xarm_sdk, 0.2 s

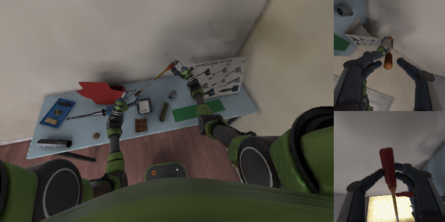R 785 -137 337, 78 62 -3, -2 -3 -100, 19, tips 0 -18 144, 12 18 146, -12 18 146. L 582 129 318, 61 -79 3, 39 34 86, 32, tips 0 25 146, 12 -24 146, -12 -24 147. Base. Camera 99 -8 961, 46 -6 -88, -12 -99 0
right.set_servo_cartesian([784.8, -136.6, 337.1, -91.7, -0.5, -51.3])
right.set_gripper_position(129)
right.move_thumb(0.0, -18.2, 144.4)
right.move_index(11.5, 17.5, 145.8)
right.move_middle(-11.5, 18.4, 145.8)
left.set_servo_cartesian([581.5, 129.0, 318.1, 87.8, 30.8, 36.7])
left.set_gripper_position(217)
left.move_thumb(0.0, 25.4, 145.8)
left.move_index(11.5, -23.7, 146.2)
left.move_middle(-11.5, -24.0, 146.7)
base.move(0.0, 0.0, 0.0)

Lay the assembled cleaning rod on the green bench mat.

right.set_servo_cartesian([784.9, -136.6, 337.4, -91.7, -0.1, -51.4])
right.set_gripper_position(27)
right.move_thumb(0.0, 8.6, 131.5)
right.move_index(11.5, -5.5, 135.6)
right.move_middle(-11.5, -7.8, 133.6)
left.set_servo_cartesian([582.3, 129.1, 319.0, 85.2, 62.2, 34.1])
left.set_gripper_position(180)
left.move_thumb(0.0, 20.9, 145.8)
left.move_index(11.5, -21.6, 146.8)
left.move_middle(-11.5, -20.5, 146.7)
base.move(-0.1, -0.1, 0.0)
